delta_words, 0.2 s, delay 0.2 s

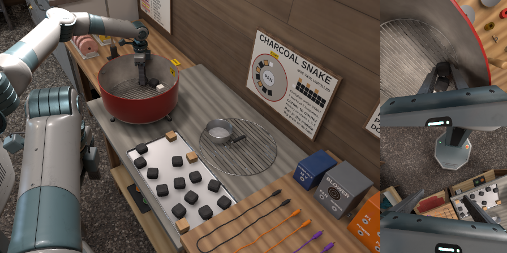R -200 592 372, 0 100 0, -1 0 100, 128. L -204 933 1286, 0 100 0, -1 0 100, 43. Base. Camera 1034, 2 70 72, 100 -3 0

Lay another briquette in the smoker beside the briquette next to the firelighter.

R right 0 tipaway 0 L up 1 tipaway 0 open 11
